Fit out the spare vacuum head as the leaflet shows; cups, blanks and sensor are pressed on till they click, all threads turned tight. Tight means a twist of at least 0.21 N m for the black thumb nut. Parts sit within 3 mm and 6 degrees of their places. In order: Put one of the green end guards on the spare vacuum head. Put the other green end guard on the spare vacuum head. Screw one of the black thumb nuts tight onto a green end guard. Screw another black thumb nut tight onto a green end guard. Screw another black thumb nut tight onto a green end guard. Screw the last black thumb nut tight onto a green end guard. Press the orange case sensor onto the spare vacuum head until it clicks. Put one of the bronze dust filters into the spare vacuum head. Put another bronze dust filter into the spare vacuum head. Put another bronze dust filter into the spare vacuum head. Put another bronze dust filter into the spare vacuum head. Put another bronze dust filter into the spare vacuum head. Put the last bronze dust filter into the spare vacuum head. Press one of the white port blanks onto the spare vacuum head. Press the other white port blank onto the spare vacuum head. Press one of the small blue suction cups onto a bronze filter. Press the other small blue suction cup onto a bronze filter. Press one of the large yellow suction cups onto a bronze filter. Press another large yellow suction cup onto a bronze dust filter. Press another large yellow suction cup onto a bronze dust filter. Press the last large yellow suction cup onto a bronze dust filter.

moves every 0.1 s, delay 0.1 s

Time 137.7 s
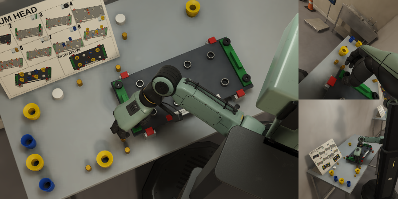C571 R486828339500600500410501456044t516520649i531583650m508583650r487549580e584774312

R494500492t507518498
R493500494t506521497
R492500498t501519496
R492500501t498513497
R493500502t496503499
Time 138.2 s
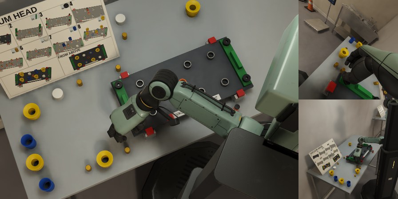C571 R483828337500600500410500456023t524541646i531583650m508583650r487549580e583774313

R495500502t496497501
R496500503t496494502
R497500504t495491502
R497500505t494490502
R497501507t494488502
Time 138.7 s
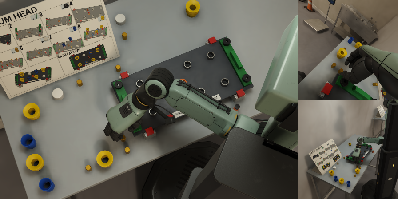C571 R481828338500600500410500456024t523540647i531583650m508583650r487549580e581774314

R498501508t493486502
R500502509t492484502
R501502509t490482502
R502502510t488480502
R504503510t487478503
